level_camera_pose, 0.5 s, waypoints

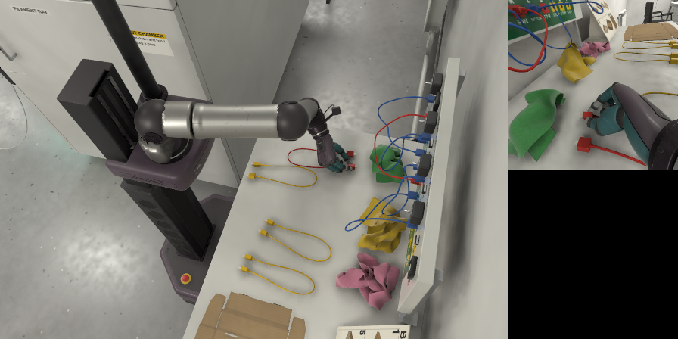R 137 1259 737, 68 71 -18, -26 0 -97, 0, tips 14 35 124, 18 56 126, 6 44 71, -10 40 63, -21 39 57. Base. Camera 1276, -12 85 51, 99 14 0
R534815434568571482474500403000t500500500i500500500m500500500r500500500l500500500 B500500500

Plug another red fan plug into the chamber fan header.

R534811434568571482474500403000t504522492i503477490m500500495r500500496l500501497
